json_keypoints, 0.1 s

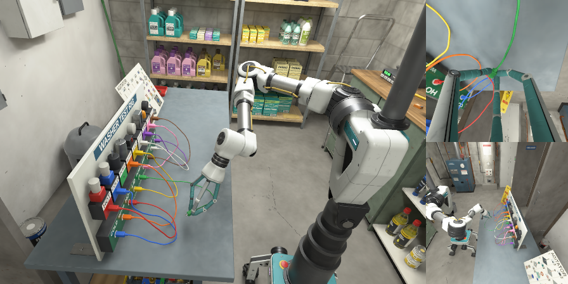R 515 65 59, 32 40 -86, -73 68 5, 5, tips 0 -19 198, 3 1 199, -4 1 200. Base. Camera 395 642 783, 10 -81 -57, -99 -16 6
{"arm": {"points": [476.2, 16.7, 161.5, 523.7, 56.6, 58.1, 505.4, 73.5, 59.2], "thumb": [0.0, -19.4, 197.6], "index": [3.1, 1.3, 199.2], "middle": [-3.6, 1.4, 199.6]}, "base": [0.0, 0.0, 0.000]}

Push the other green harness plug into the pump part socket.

{"arm": {"points": [515.4, 22.9, 214.7, 582.0, 34.8, 110.5, 544.7, 87.6, 112.7], "thumb": [0.0, 7.0, 188.0], "index": [-34.5, -19.7, 176.3], "middle": [34.3, -19.6, 175.8]}, "base": [-0.1, -0.1, 0.000]}
